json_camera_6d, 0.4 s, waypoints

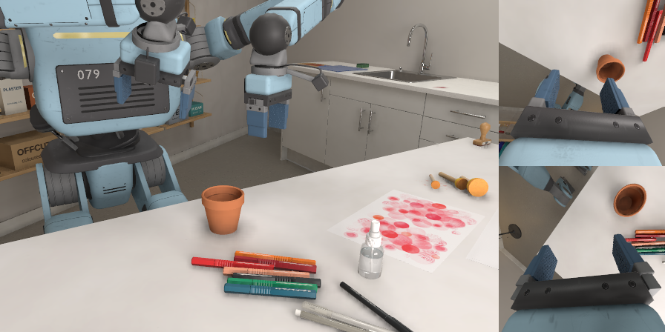R -157 -110 688, -17 73 66, 97 24 -1, 94. L 37 -80 824, -1 94 34, -54 28 -79, 69. Camera 1301, 1 -94 -34
{"right": {"position": [-0.157, -0.110, 0.688], "rotation": [0.168, -0.637, 0.752, 0.971, 0.238, -0.015], "gripper": 0.094}, "left": {"position": [0.037, -0.080, 0.824], "rotation": [0.841, 0.193, -0.505, -0.540, 0.283, -0.792], "gripper": 0.069}}

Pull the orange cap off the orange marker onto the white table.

{"right": {"position": [-0.142, -0.082, 0.689], "rotation": [0.399, -0.659, 0.638, 0.904, 0.400, -0.152], "gripper": 0.094}, "left": {"position": [0.063, 0.004, 0.773], "rotation": [0.912, 0.147, -0.383, -0.410, 0.306, -0.859], "gripper": 0.024}}
